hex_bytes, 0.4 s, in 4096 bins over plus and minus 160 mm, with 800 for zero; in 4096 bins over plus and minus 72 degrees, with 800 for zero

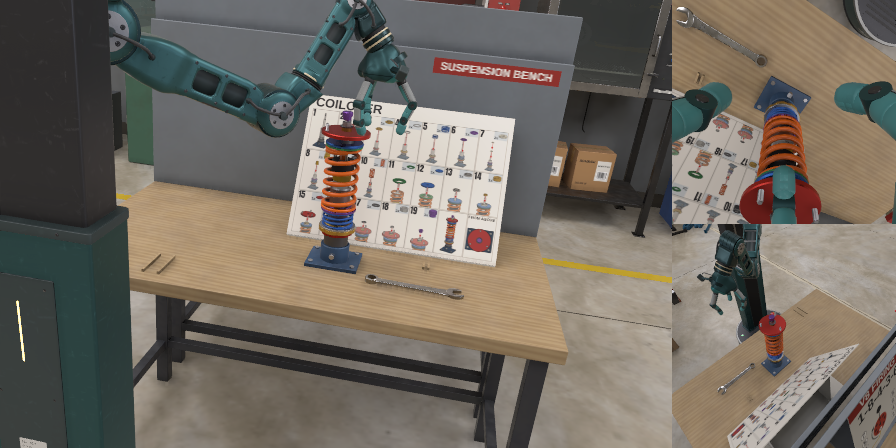R 110 296 1298, 0 100 0, -98 0 18, 80, tips 0 -49 152, 41 24 153, -42 24 152. Base. Camera 692, 3 37 93, 100 -9 0

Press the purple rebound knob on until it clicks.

done
